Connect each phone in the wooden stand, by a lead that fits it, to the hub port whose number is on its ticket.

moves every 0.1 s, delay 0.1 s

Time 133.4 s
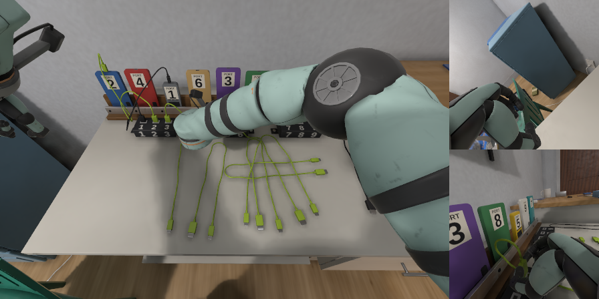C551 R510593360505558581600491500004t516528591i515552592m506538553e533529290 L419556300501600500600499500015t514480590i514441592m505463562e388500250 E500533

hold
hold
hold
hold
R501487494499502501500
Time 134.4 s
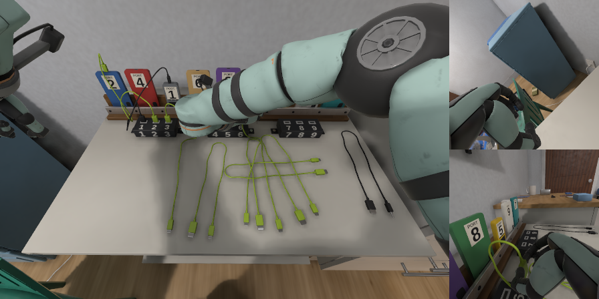C551 R515586353512565575599498486004t515528591i515552592m506538553e538520289 L419556300501600500600499500015t514480590i514441592m505463562e388500250 E500533

R522495465487521508500
R523495466488522507500e520495502
R526496472489523506500e522499503
R530497480490524505500e520502504
R534496491491524503500e517504503
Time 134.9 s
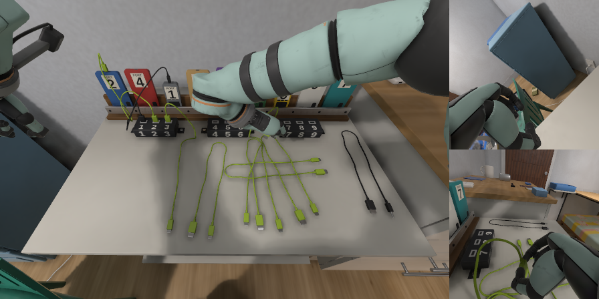C551 R530585333527583549583505445004t514528591i515552592m506538553e550514290 L419556300501600500600499500015t514480590i514441592m505463562e388501250 E500533

R537497500492522501500e514506503
R532498507500511496500e508505502
R523498512508499490500
R507498518513491487500
R492499524514487486500
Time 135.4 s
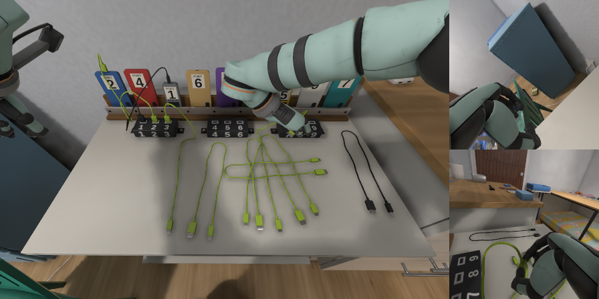C551 R545584337542580543571501429004t514528591i515552592m506538553e556515290 L418556300501600500600499500015t514480590i514441592m505463562e388501250 E500533

R483498529510482491500
R478499530505477496500
R474502526504474498500
R471504521505474498500
R467507515507475497500
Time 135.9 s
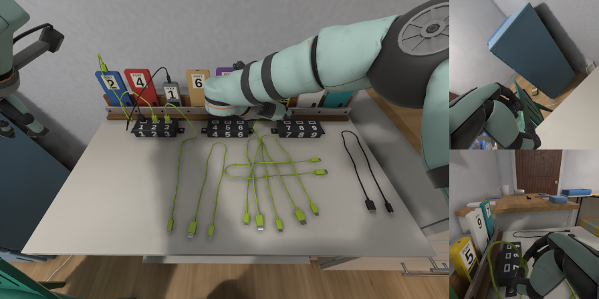C551 R535584351532569565590500457004t514528590i515552592m506538553e547519291 L419556300501600500600499500015t514480590i514441592m505463562e388500250 E500533

R464511510508476496500
R464513508509478495500
R467513508508482496500
R476513508505489498500
R485512506
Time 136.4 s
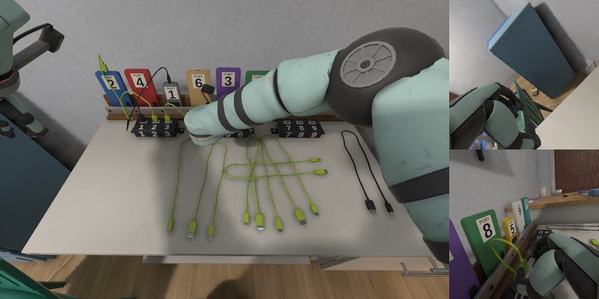C551 R515591360506557582600494497004t514528590i515552592m506538553e538525291 L419556300501600500600499500015t514480590i514441592m505463562e388501250 E500533

R493507503501498500500
hold
hold
hold
hold
R500499499
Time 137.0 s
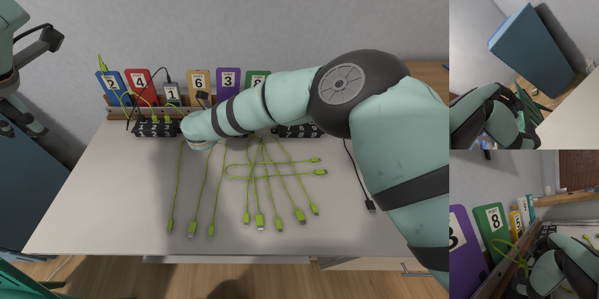C551 R512594361504556583600494500004t514528591i515552592m506538553e535529291 L419556300501600500600499500015t514480590i514441592m505463562e388500250 E500533

R500501499
R501502499t503511494
R501502499
R501501499
R501501500
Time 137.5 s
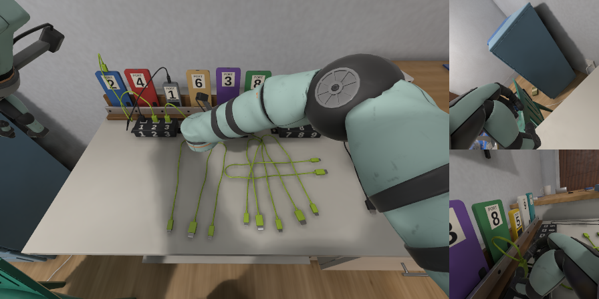C551 R512595361504556583600494500004t515528591i515552592m506538553e535530291 L419556300501600500600499500015t514480590i514441592m505463562e388500250 E500533

R501501500
hold
R501500500
hold
hold
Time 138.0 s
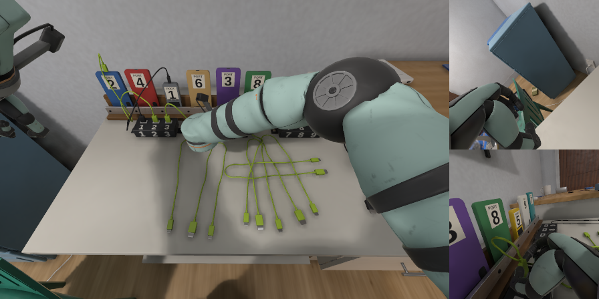C551 R512596362504556583600494500004t516528590i515552592m506538553e534531291 L419556300501600500600499500015t514480590i514441592m505463562e388501251 E500533

R501500499t500513493i502488493
R501503499t501517491i503484491
R501505499500500501500t501517490i503484490
R501505499
R501506500
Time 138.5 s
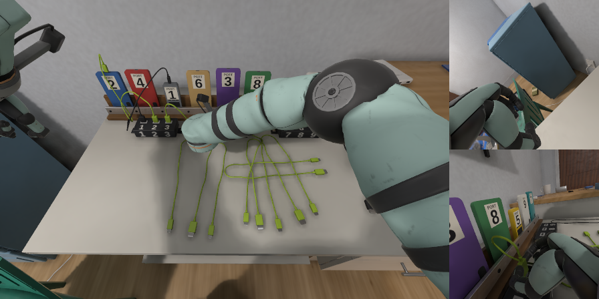C551 R512597362503555583600495500004t518528590i516552592m506538553e534532292 L419556301501600500600499500015t514480590i514441592m505463562e388501251 E500533

hold
R501503500
R501503499
hold
R502504499
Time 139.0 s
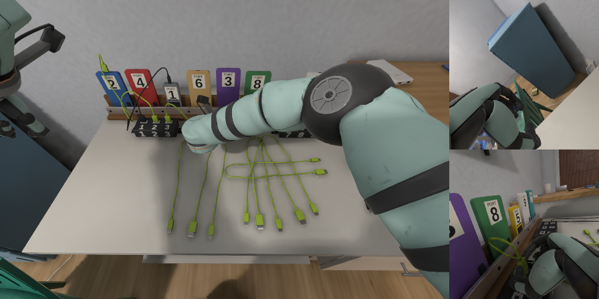C551 R512598362503555583600495500004t517528590i517552592m506538553e534533292 L419556301501600500600499500015t514480590i514441592m505463562e389501251 E500533

hold
R502505499
hold
hold
hold
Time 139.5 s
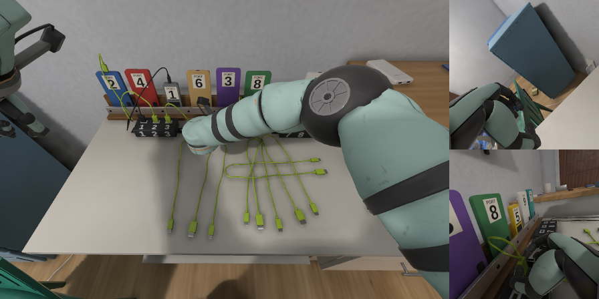C551 R512599362503556583600495500004t517528590i517552592m506538553e534533292 L419556301501600500600499500015t514480590i514441592m505463562e389501251 E500533

hold
hold
R501499499t500515492i501485491
R501499500t498506496i499492495m500499504
Rt498496501i499502499m500500505
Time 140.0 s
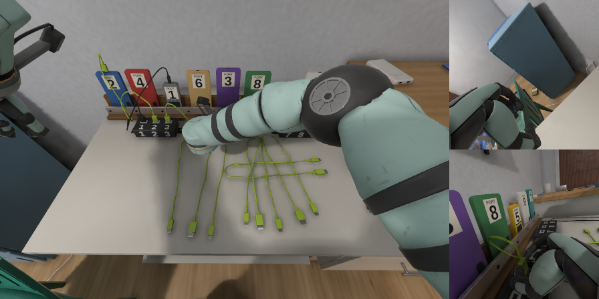C551 R512598362503556583600495500004t517529590i516552592m506538553e534533292 L419556300501600500600499500015t514480590i514441592m505463562e388501251 E500533

R501500497t498492501i499506500m500499507
R501497488499500500500t498491501i499507501m500500506
R501491477497500500500t499494500
R504485468489500500500t500498500i500501500
R508481462480500499500
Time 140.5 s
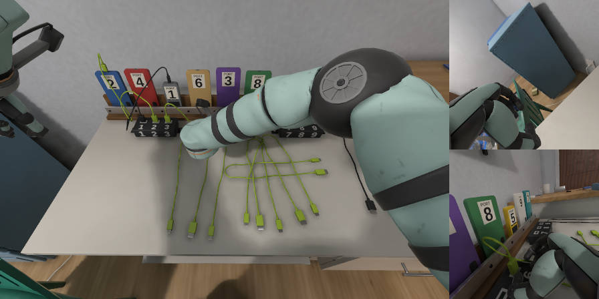C551 R512597355503559580600495500016t514520591i514559592m506537562e535529291 L419556300501600500600499500015t514480590i514441592m505463562e388500250 E500533

R513480462475499498500t500501500
R519481465474499498500
R523481467473499499500
R526482468472499499500
R527484467472499499500
